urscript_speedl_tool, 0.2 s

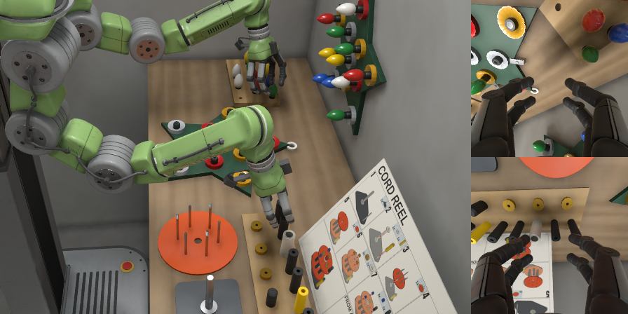R 150 907 832, 34 94 4, -12 0 99, 61, tips 18 -38 147, 18 38 147, -18 38 147, -18 -38 146. L 152 916 1316, 26 94 -22, 62 1 79, 48, tips 18 32 146, 18 -33 146, -18 -31 146, -18 32 146. Base. Camera 1879, 4 67 74, 100 -6 0

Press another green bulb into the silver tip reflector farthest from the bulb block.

speedl(in_tool([0.000, 0.000, 0.000, 0.00, 0.00, 0.00]), a=5) # right
rq_move(132) # right
set_thumb([0.000, 0.000, 0.000]) # right
set_index([0.000, 0.000, 0.000]) # right
set_middle([0.000, 0.000, 0.000]) # right
set_ring([0.000, 0.000, 0.000]) # right
speedl(in_tool([0.084, 0.220, 0.002, 0.00, 0.00, 0.00]), a=5) # left
rq_move(158) # left
set_thumb([0.000, 0.000, 0.000]) # left
set_index([0.000, 0.000, 0.000]) # left
set_middle([0.000, 0.000, 0.000]) # left
set_ring([0.000, 0.000, 0.000]) # left
set_base([0.000, 0.000, 0.00])
